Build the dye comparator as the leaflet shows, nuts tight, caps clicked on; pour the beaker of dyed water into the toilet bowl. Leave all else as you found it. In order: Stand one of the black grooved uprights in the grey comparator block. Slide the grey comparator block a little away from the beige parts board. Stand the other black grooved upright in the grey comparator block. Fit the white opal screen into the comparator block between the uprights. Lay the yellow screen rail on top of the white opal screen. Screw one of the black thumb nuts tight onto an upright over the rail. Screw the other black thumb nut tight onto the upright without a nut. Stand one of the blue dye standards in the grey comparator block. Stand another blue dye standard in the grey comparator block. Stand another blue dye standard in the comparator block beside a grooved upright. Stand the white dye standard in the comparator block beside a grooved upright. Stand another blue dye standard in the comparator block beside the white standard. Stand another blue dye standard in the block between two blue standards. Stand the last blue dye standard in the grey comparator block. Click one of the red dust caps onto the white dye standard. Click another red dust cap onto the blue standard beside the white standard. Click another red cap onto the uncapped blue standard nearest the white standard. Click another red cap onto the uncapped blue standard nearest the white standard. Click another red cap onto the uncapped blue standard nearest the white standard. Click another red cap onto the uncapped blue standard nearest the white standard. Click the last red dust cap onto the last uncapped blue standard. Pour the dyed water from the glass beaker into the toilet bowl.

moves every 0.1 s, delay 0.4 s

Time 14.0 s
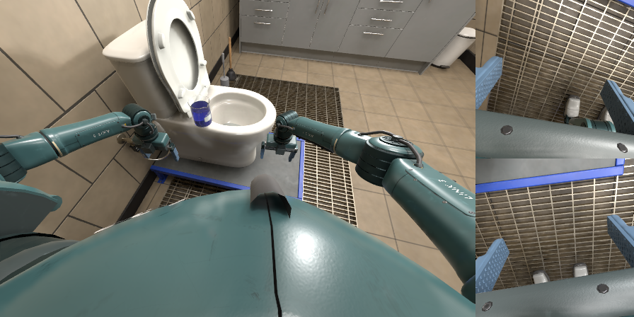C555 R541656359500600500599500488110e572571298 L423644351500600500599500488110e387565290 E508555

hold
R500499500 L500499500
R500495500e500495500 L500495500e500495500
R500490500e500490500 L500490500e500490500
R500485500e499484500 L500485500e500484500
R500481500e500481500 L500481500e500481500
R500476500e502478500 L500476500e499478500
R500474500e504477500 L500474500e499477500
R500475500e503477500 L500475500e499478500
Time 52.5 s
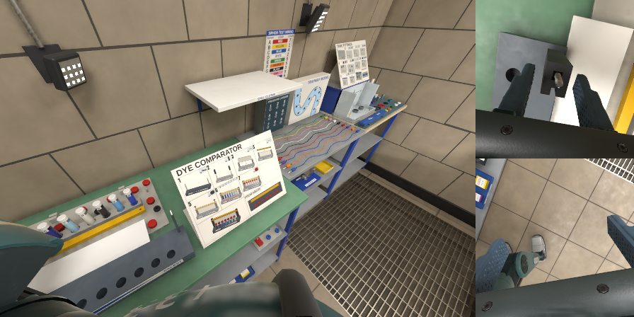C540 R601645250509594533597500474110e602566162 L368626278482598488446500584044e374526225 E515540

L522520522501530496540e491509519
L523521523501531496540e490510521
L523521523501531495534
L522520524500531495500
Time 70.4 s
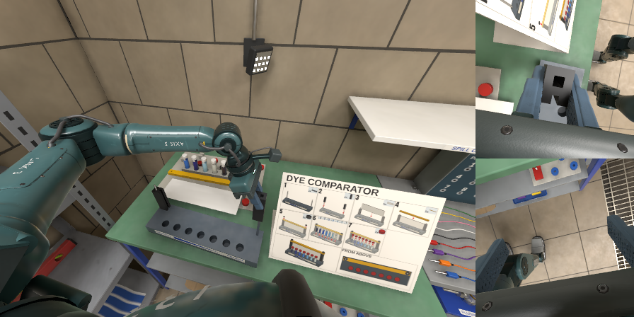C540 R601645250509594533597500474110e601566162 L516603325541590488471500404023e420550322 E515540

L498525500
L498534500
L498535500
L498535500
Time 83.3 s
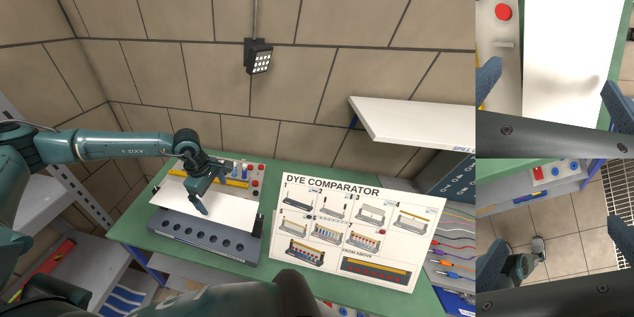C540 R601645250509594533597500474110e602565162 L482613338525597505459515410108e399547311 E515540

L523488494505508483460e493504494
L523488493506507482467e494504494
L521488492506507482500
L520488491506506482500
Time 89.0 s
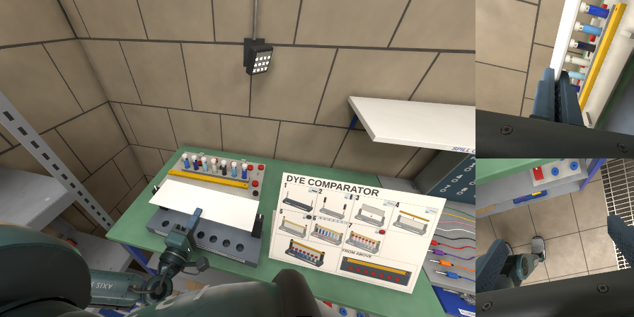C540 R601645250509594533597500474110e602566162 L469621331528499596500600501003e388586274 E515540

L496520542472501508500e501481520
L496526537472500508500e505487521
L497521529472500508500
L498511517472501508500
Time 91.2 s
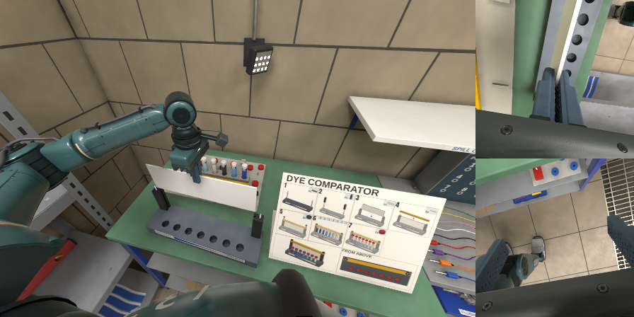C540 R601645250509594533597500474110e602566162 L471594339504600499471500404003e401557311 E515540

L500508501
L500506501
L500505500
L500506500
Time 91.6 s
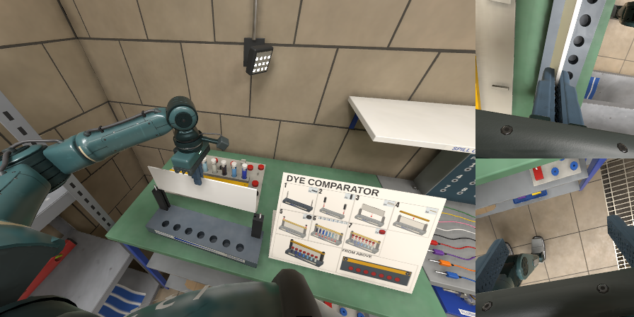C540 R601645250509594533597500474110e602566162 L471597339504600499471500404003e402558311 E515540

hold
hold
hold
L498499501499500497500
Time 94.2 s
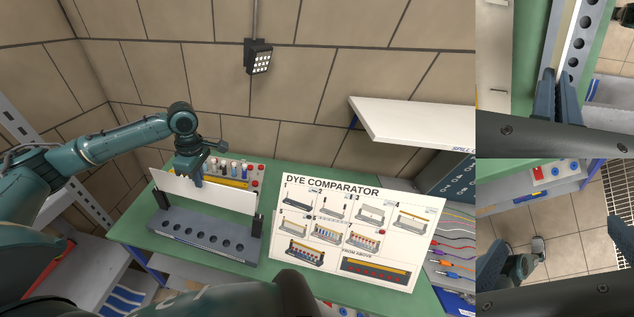C540 R601645250509594533597500474110e602566162 L471600339505600498470500404003e401560310 E515540

hold
hold
L501502501500501499500
L501505502500502499500
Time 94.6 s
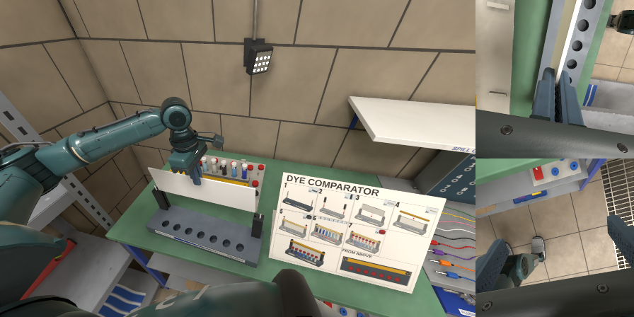C540 R601645250509594533597500474110e602566162 L470598340510599497471500404003e399559309 E515540

L501506502
L501506501
L500505500
L500505500
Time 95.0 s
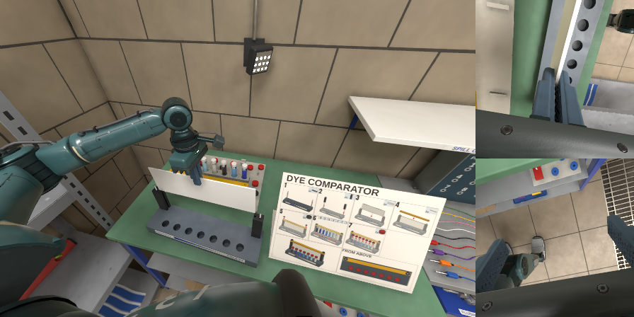C540 R601645250509594533597500474110e602566162 L471598340510599497470500405003e399558309 E515540

hold
L500502500499500498500
hold
hold
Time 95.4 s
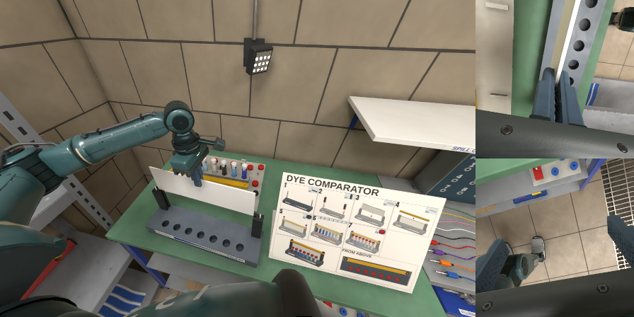C540 R601645250509594533597500474110e602566162 L471600340509600497469500405003e400559309 E515540

L499496500498500495500
L498491501498500492500
L499492501498500493500
hold
hold
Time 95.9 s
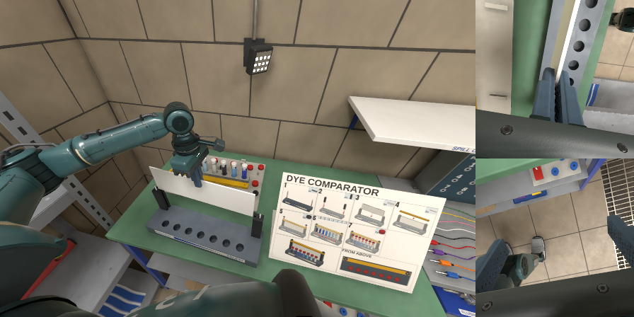C540 R601645250509594533597500474110e602566162 L471601340510599496469500405003e399559309 E515540

L501503500499500497500
L500505501499501496500
L499506501499501496500
L499505501
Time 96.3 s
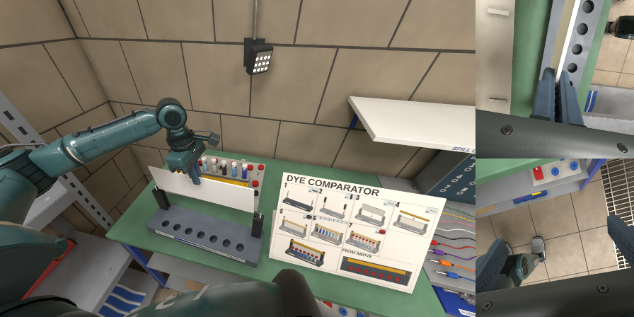C540 R601645250509594533597500474110e602566162 L470598340516599495469500405003e397558307 E515540

L500505500
L500505500
hold
L500502500
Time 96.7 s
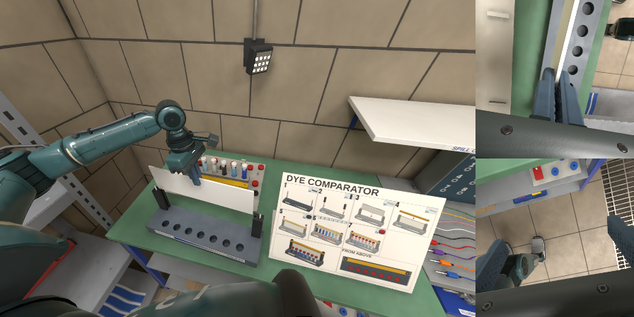C540 R601645250509594533597500474110e602566162 L470599341518598494468500405004e397559307 E515540

hold
hold
L499497500499500497500
L499494500498499495500
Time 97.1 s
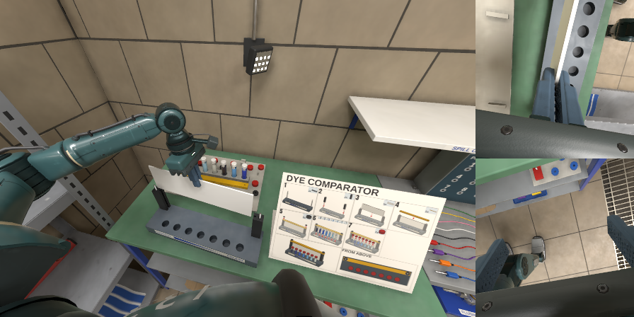C540 R601645250509594533597500474110e602566162 L470601341518598494468500405003e396560306 E515540

L498491500498499494500
L499491500498500494500
L499494501498500496500
hold
hold
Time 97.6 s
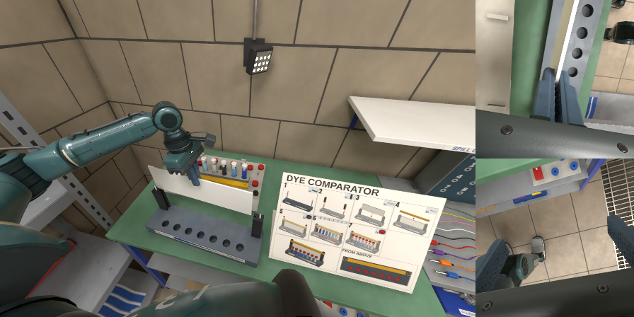C540 R601645250509594533597500474110e602566162 L469599341522597493469500405003e395559305 E515540

hold
L500502498
L499504497501499499500
L499505498
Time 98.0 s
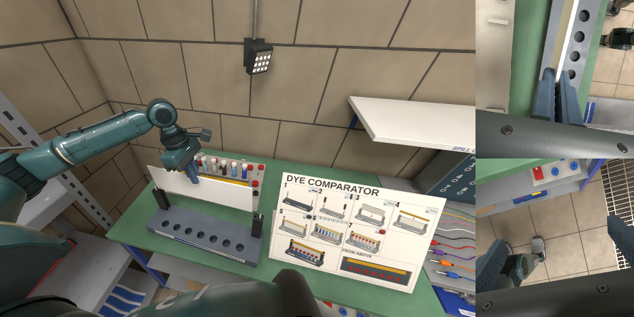C540 R601645250509594533597500474110e602565162 L469598341526596491469499405003e394559304 E515540

L500505499
L501505500
L501505500
hold
hold
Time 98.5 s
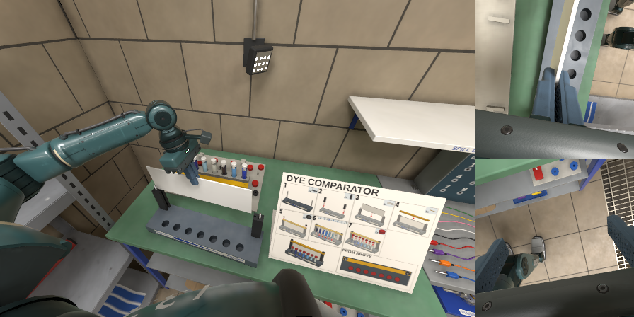C540 R601645250509594533597500474110e602566162 L468599340525597493470501405003e393559304 E515540

L500501500
hold
L500500500499500498500
L499495500498500496500
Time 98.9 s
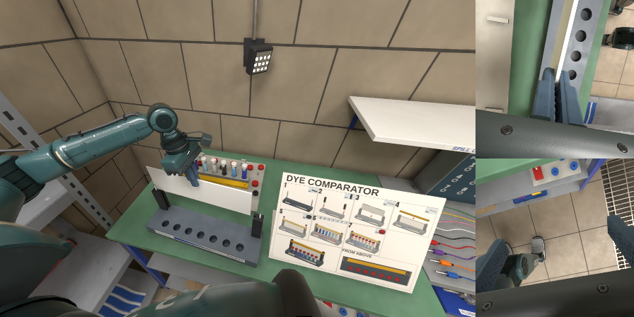C540 R601645250509594533597500474110e602566162 L469600340525597493470501405003e393559304 E515540

L497490500497500494500
L498492500497499494500
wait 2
L500502499
L498504498499498499500
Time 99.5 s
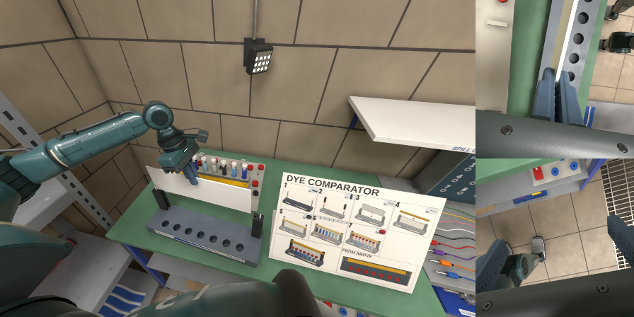C540 R601645250509594533597500474110e602566162 L468598340530595490469500405003e392559303 E515540

L498506498
L499506499
L500506499
L500505499
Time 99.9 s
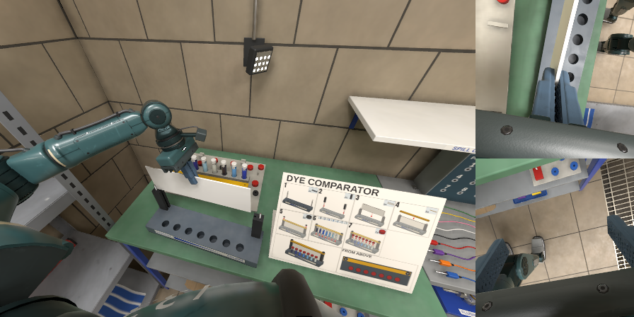C540 R601645250509594533597500474110e602566162 L468598340530595491470500405003e392558302 E515540

L499504499498499499500
hold
hold
hold
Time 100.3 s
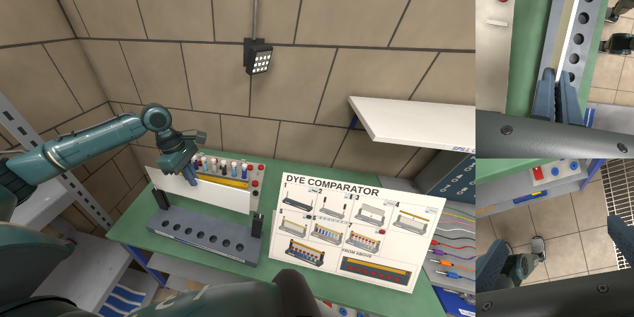C540 R601645250509594533597500474110e601566162 L467599340530595491470501405003e391559302 E515540

L499497500497498495500
L498492500496497492500
L498493500496497493500
L499497499
hold
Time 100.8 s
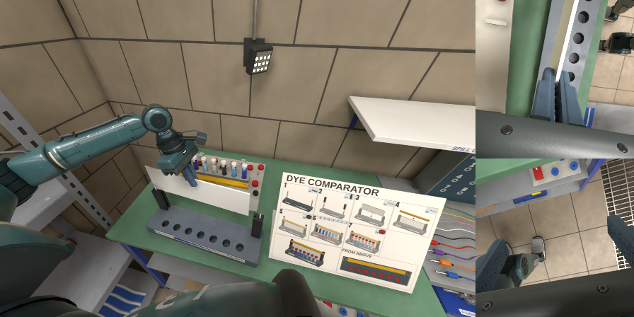C540 R601645250509594533597500474110e601566162 L467600340530595491470500405003e391559302 E515540

hold
L499502500498499497500
L498505501497500496500
L498506501
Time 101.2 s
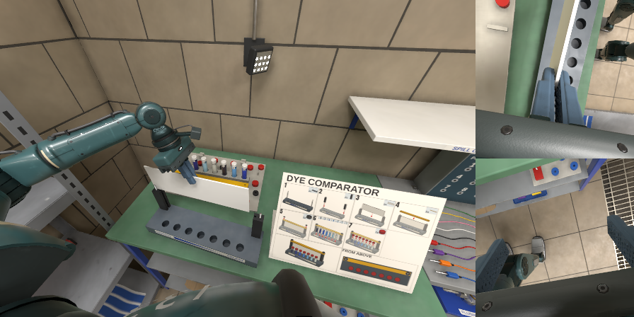C540 R601645250509594533597500474110e602566162 L467598341536593489471500404004e390558300 E515540

L499506500
L500505499498499498500
L500505499
hold
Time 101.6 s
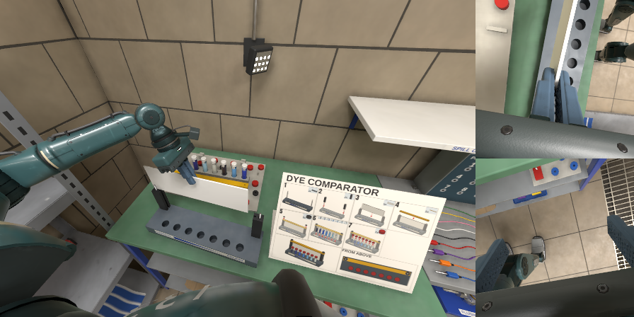C540 R601645250509594533597500474110e602566162 L466599341537592488470499405004e389559300 E515540

hold
hold
L499498500499499497500
L499495500498499495500
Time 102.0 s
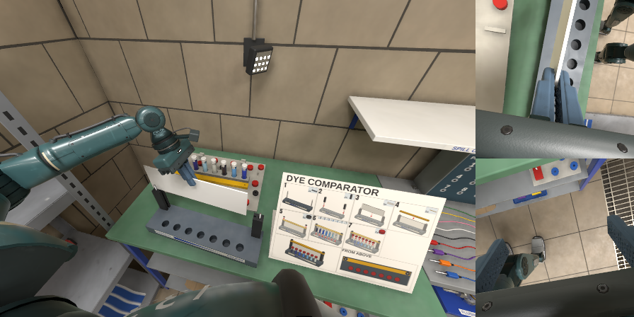C540 R601645250509594533597500474110e601566162 L466600341538591487470499405004e389559299 E515540

L498492500498499493500
L499492500498500494500
L500494500498500496500
hold
L501499500499499499500
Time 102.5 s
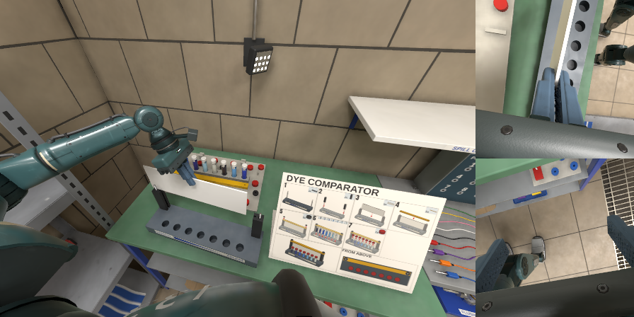C540 R601645250509594533597500474110e602566162 L466599341541590486470499405004e389559299 E515540

hold
L500500499
L499502499499499499500
L498504499499498498500
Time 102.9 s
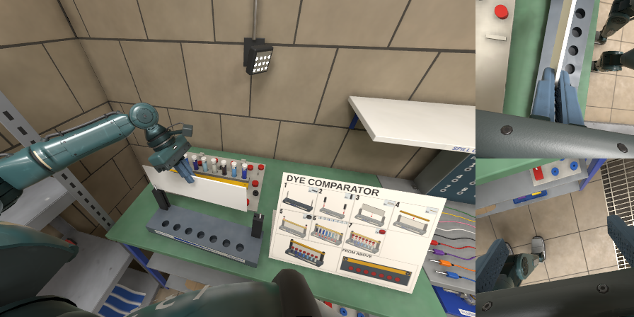C540 R601645250509594533597500474110e602565162 L465597341545588485469499405003e388559298 E515540

L498505499
L498505499
L499506499
L499506500
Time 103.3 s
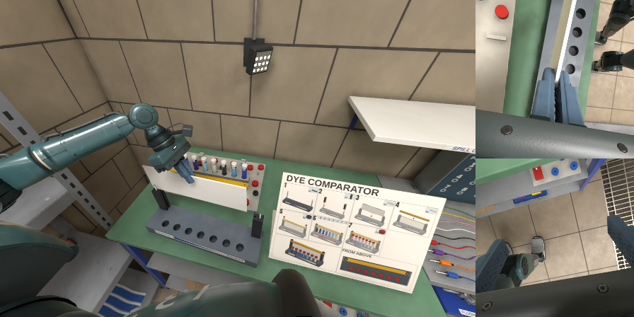C540 R601645250509594533597500474110e601566162 L465597341545588485470500405004e388559298 E515540

hold
hold
hold
L498498499498499497500
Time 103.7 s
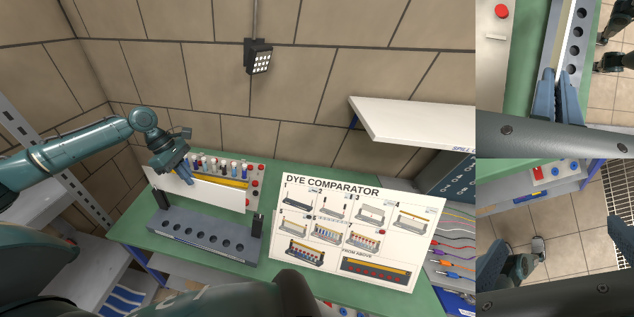C540 R601645250509594533597500474110e601566162 L465599341546588486470500405004e387559297 E515540

L498495499497499496500
L498493500497498495500
L499493500497498495500
hold
L500498499
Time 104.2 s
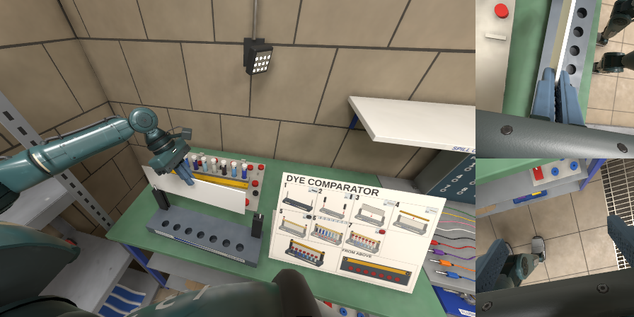C540 R601645250509594533597500474110e601566162 L465599341547587485470500405004e387559296 E515540

hold
hold
L500501501498499498500
L499504503497500497500
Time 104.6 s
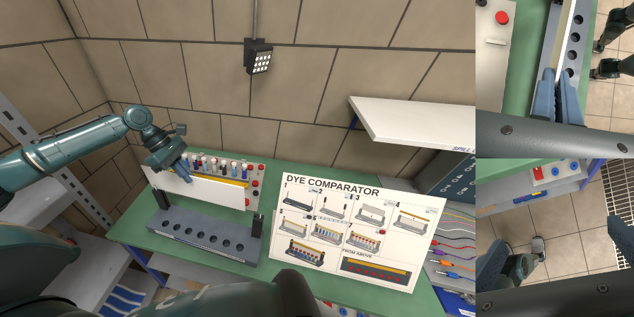C540 R601645250509594533597500474110e602566162 L464597341551584484470500405004e386558295 E515540

L499505502
L499506501
L500506500
L500505500
hold
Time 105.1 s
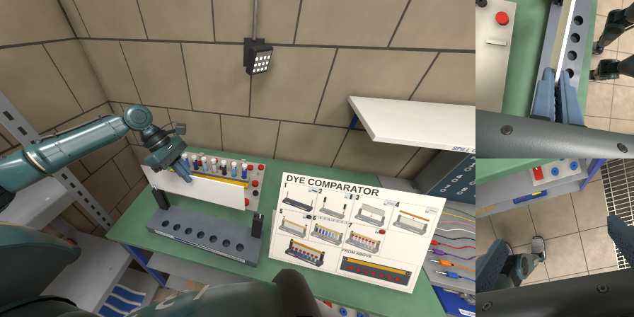C540 R601645250509594533597500474110e601566162 L464597342552584483470499405004e386559296 E515540

L500502500
hold
hold
L499498500499500497500
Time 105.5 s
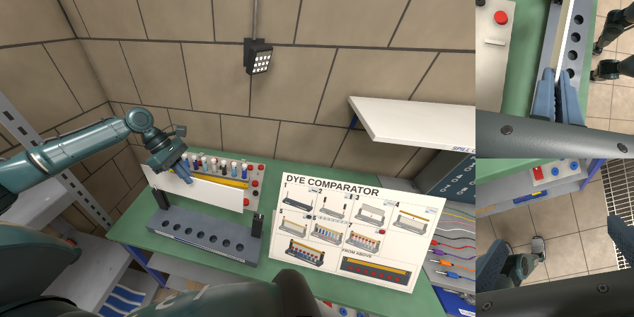C540 R601645250509594533597500474110e601566162 L464599342552583482470498405004e387560296 E515540

L498494500499500496500
L498491501499500495500
L499491501499500495500
L500493500
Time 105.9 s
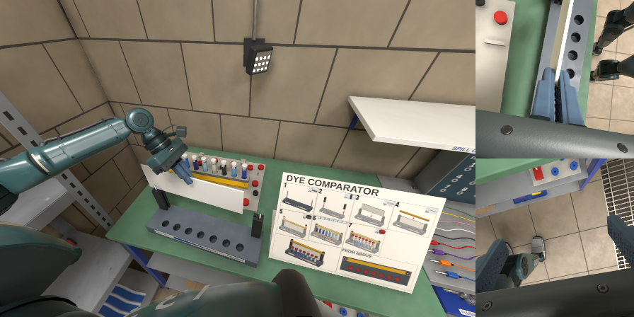C540 R601645250509594533597500474110e601566162 L464599342552583482470498405003e387560296 E515540

L500497500
hold
hold
L499502498500498500500
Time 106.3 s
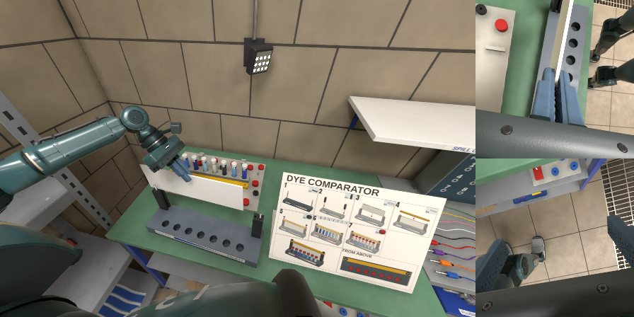C540 R601645250509594533597500474110e602566162 L463596343558579480469499405003e386559295 E515540

L498504496501497500500
L498505495
L498505497499498501500
L499506498
L499506499
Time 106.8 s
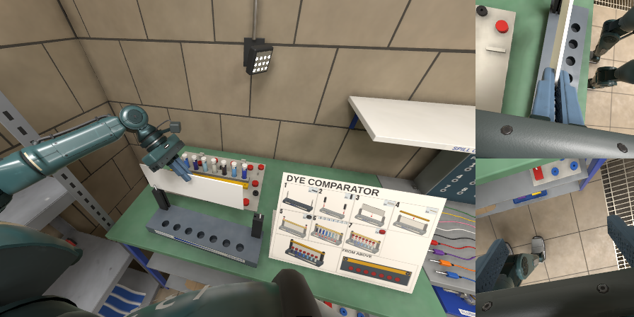C540 R601645250509594533597500474110e602565162 L463596342558579481470499405003e385559294 E515540

L499505498
Le499496500
hold
hold
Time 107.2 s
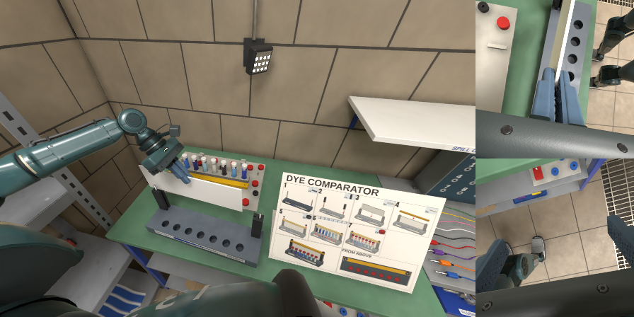C540 R601645250509594533597500474110e601566162 L463598342557581484471501404004e384559293 E515540

hold
L498503499
L497505498497498500500
L495506498497498501500
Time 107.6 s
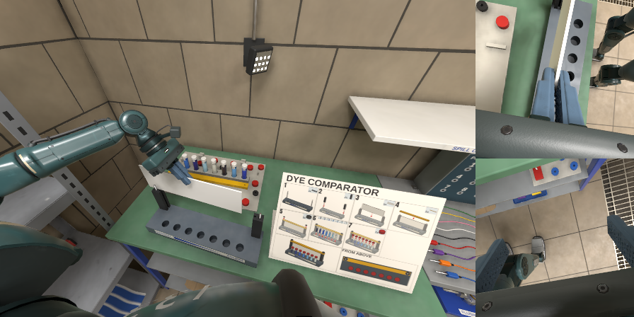C540 R601645250509594533597500474110e601566162 L463599342557581483471501404004e384558293 E515540

L496506498497497502500
L497506498498497502500
L499507498498498502500
L500508498498498502500
L501508498498498502500
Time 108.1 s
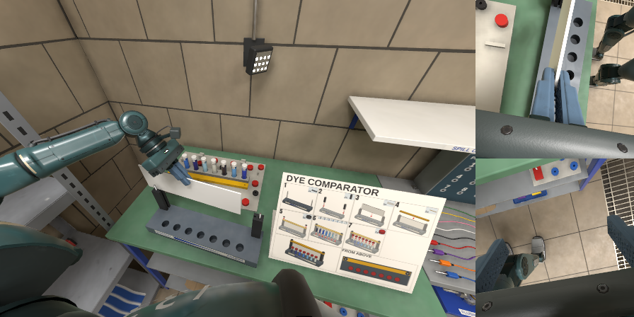C540 R601645250509594533597500474110e601566162 L462600342556581483471500404004e384558293 E515540

hold
hold
hold
L497496498496497496500
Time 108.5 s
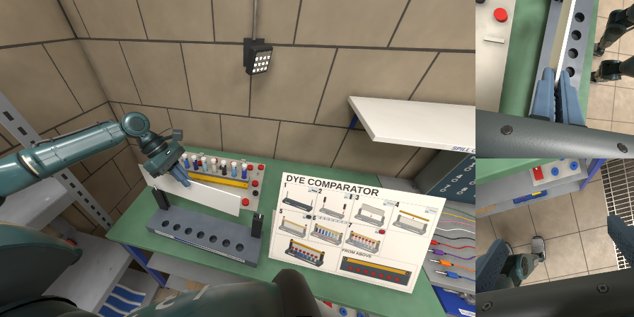C540 R601645250509594533597500474110e601566162 L462601342553583484471500404004e384558294 E515540

L496490498495497492500
L496486498495497490500
L497486498495498491500
L498491498496498495500
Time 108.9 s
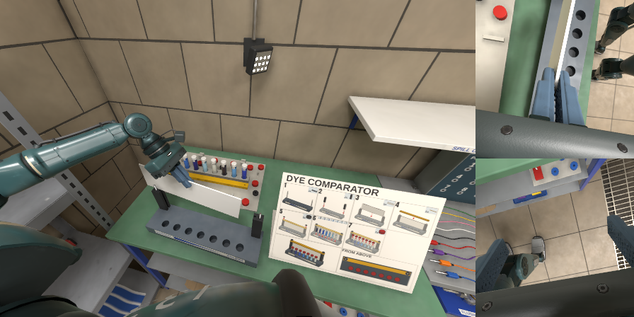C540 R601645250509594533597500474110e601566162 L463602341552584484471500404004e385558294 E515540

hold
hold
L498500499498497499500
L497501499497497498500
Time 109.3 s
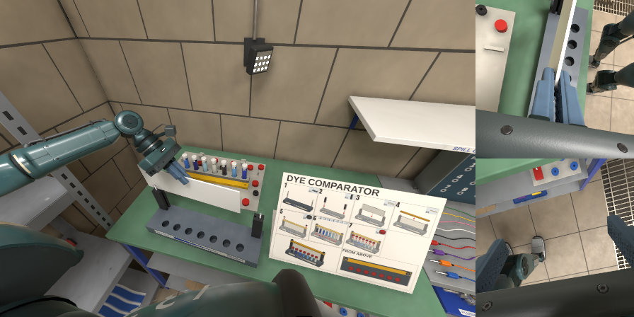C540 R601645250509594533597500474110e602565162 L461597341562576481471499404004e383557291 E515540

L497503499
L498504498
L499506498
L499506498
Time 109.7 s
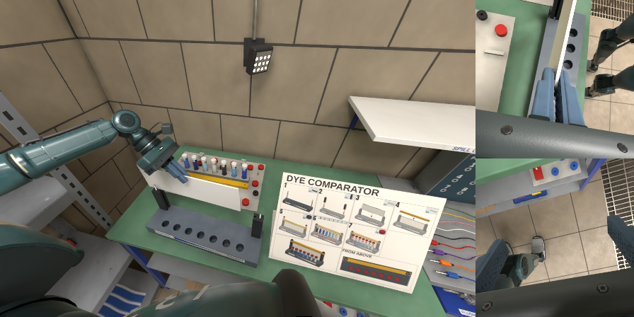C540 R601645250509594533597500474110e602566162 L461596341564574481472500404004e383557291 E515540

L498505498
hold
hold
hold
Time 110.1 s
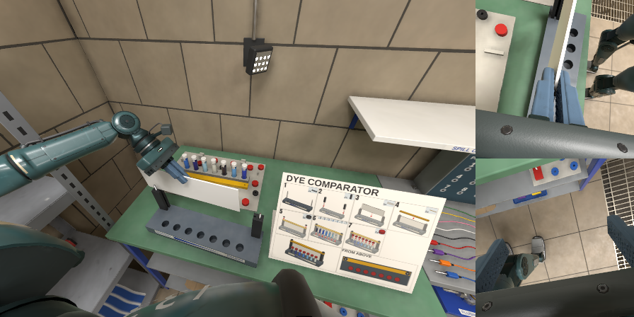C540 R601645250509594533597500474110e601566162 L461597342564574481472499404004e382557291 E515540

L498499499497498498500
L498496499497499496500
L497493499497499496500
L498493498497498496500
L499495498497498498500
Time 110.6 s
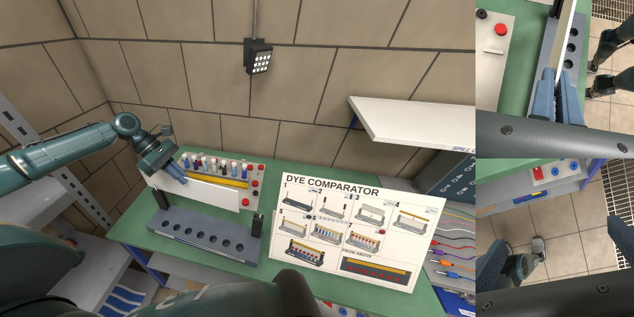C540 R601645250509594533597500474110e601566162 L461598341564574481472499404004e382558291 E515540

hold
hold
hold
L499502499
